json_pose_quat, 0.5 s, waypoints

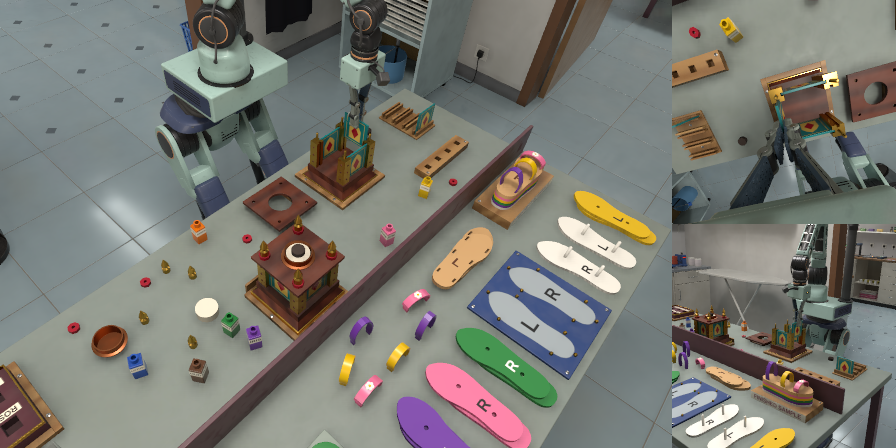R 386 134 954, 0 0 -100, 0 -100 0, 3. Base. Camera 1030 -713 1746, -41 52 -75, 73 68 6
{"arm": {"position": [0.386, 0.134, 0.954], "rotation": [0.002, 1.000, -0.002, -0.001], "gripper": 0.003}, "base": [0.000, 0.000, 0.000]}

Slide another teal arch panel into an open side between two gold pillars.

{"arm": {"position": [0.386, 0.134, 0.906], "rotation": [0.001, 1.000, 0.002, 0.000], "gripper": 0.000}}
